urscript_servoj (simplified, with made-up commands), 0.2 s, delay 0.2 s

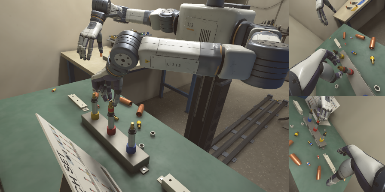R joints 71 82 -59 124 87 -65 12, 465 -302 231, 0 0 -100, 86 50 0, 96, tips 15 -12 123, 21 106 124, 4 106 125, -13 107 122, -28 104 102. L joints 91 26 -91 78 117 -62 -47, 578 11 177, 0 0 -100, 4 100 0, 29, tips 15 -25 124, 24 -69 125, 6 -68 126, -10 -41 66, -22 -39 60. Torso joints 692. Base. Camera 879 488 502, -60 -64 -48, -75 66 7
right: servoj([1.2333, 1.4312, -1.0265, 2.1561, 1.5239, -1.1377, 0.2074])
right: rq_move(0)
right: set_thumb([0.015, -0.012, 0.123])
right: set_index([0.021, 0.106, 0.124])
right: set_middle([0.004, 0.106, 0.125])
right: set_ring([-0.013, 0.107, 0.122])
right: set_little([-0.028, 0.104, 0.102])
left: servoj([1.5811, 0.4524, -1.5891, 1.3632, 2.0387, -1.0802, -0.8187])
left: rq_move(178)
left: set_thumb([0.015, -0.025, 0.124])
left: set_index([0.024, -0.069, 0.125])
left: set_middle([0.006, -0.068, 0.126])
left: set_ring([-0.010, -0.041, 0.066])
left: set_little([-0.022, -0.039, 0.060])
set_torso([0.692])
set_base([0.000, 0.000, 0.0000])

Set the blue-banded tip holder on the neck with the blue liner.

right: servoj([1.2318, 1.4320, -1.0275, 2.1565, 1.5227, -1.1354, 0.2073])
left: servoj([1.6903, 0.4734, -1.7413, 1.5759, 1.8479, -0.8221, -0.2070])
left: rq_move(179)
left: set_thumb([0.016, -0.025, 0.124])
left: set_index([0.024, -0.068, 0.125])
left: set_middle([0.006, -0.069, 0.125])
